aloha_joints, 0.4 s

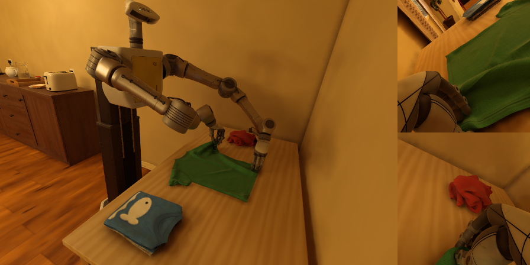R joints 71 14 -98 105 28 -53 68, 456 211 825, 0 0 -100, 51 86 0, 0, tips 19 50 131, 24 64 135, 6 61 134, -11 58 132. L joints 71 34 -116 41 -8 50 73, 722 155 777, 0 -2 -100, -6 100 -2, 25, tips 15 -31 134, 25 -72 135, 6 -72 135, -11 -70 131. Torso joints 743. Base. Camera 777 -768 1313, -37 84 -39, 90 43 8
[1.245, 0.585, -2.020, 0.723, -0.136, 0.871, 1.281, 0.24, 0.015, -0.031, 0.134, 0.025, -0.072, 0.135, 0.006, -0.072, 0.135, -0.011, -0.070, 0.131, 1.233, 0.242, -1.702, 1.830, 0.487, -0.932, 1.185, 0.00, 0.019, 0.050, 0.131, 0.024, 0.064, 0.135, 0.006, 0.061, 0.134, -0.011, 0.058, 0.132, 0.743, 0.000, 0.000, 0.000]

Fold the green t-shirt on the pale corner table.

[1.246, 0.577, -2.021, 0.721, -0.137, 0.866, 1.287, 0.15, 0.016, -0.036, 0.134, 0.025, -0.067, 0.135, 0.006, -0.065, 0.135, -0.011, -0.064, 0.131, 1.233, 0.242, -1.702, 1.830, 0.487, -0.932, 1.185, 0.00, 0.021, 0.070, 0.121, 0.022, 0.046, 0.128, 0.006, 0.055, 0.131, -0.011, 0.059, 0.132, 0.743, 0.000, 0.000, 0.000]
